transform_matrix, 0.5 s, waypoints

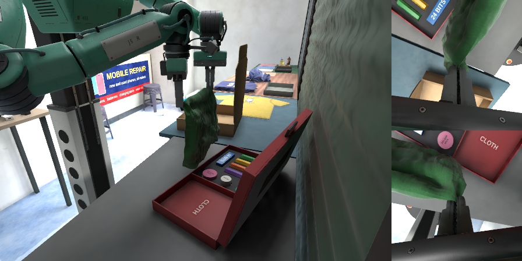R 486 -111 276, 1 0 -100, 42 -91 0, 2. L 489 111 277, 0 1 -100, -96 -27 0, 2. Base. Camera 779 -627 448, -39 83 -40, 91 42 -1
right matrix: 0.906 0.423 0.007 0.486 0.423 -0.906 0.003 -0.111 0.007 0.000 -1.000 0.276; gripper: 0.002
left matrix: 0.270 -0.963 0.002 0.489 -0.963 -0.270 0.006 0.111 -0.005 -0.004 -1.000 0.277; gripper: 0.002
base: 0.000 0.000 0.000

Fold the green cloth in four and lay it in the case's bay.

right matrix: 0.903 0.429 0.005 0.487 0.429 -0.903 0.002 -0.111 0.005 0.000 -1.000 0.277; gripper: 0.000
left matrix: 0.265 -0.964 0.004 0.491 -0.964 -0.265 0.007 0.112 -0.005 -0.006 -1.000 0.280; gripper: 0.000
